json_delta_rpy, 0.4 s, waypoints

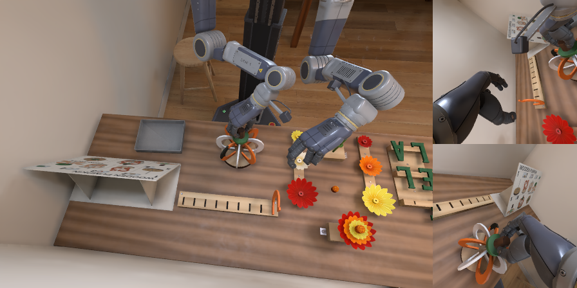R 443 71 185, -1 0 -100, 66 -75 -1, 20, tips 15 29 124, 24 65 125, 6 64 125, -10 40 65, -21 39 59. L 534 275 304, 36 5 -93, -58 79 -18, 63, tips 15 -8 124, 24 -85 126, 6 -86 125, -10 -40 66, -21 -39 59. Base. Camera 834 150 908, -39 -18 -90, -35 94 -4

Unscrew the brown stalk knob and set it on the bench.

{"right": {"position": {"x": -0.3, "y": 0.6, "z": -4.9}, "rotation": {"roll": -0.1, "pitch": 0.1, "yaw": 15.6}, "grip": 0.03, "thumb": {"thumb_x": 1.8, "thumb_y": 19.7, "thumb_z": -6.7}, "index": {"index_x": -1.1, "index_y": -9.5, "index_z": -2.9}, "middle": {"middle_x": -1.2, "middle_y": -10.8, "middle_z": -3.8}, "ring": {"ring_x": 0.0, "ring_y": -0.1, "ring_z": -4.2}, "little": {"little_x": 1.4, "little_y": 1.0, "little_z": -4.2}}, "left": {"position": {"x": -0.2, "y": -0.2, "z": 0.1}, "thumb": {"thumb_x": 0.1, "thumb_y": 0.1, "thumb_z": 0.0}, "index": {"index_x": -0.1, "index_y": -0.7, "index_z": 0.0}, "middle": {"middle_x": -0.1, "middle_y": 0.5, "middle_z": 0.0}, "ring": {"ring_x": 0.0, "ring_y": 0.0, "ring_z": 0.1}, "little": {"little_x": 0.2, "little_y": 0.0, "little_z": -0.2}}}
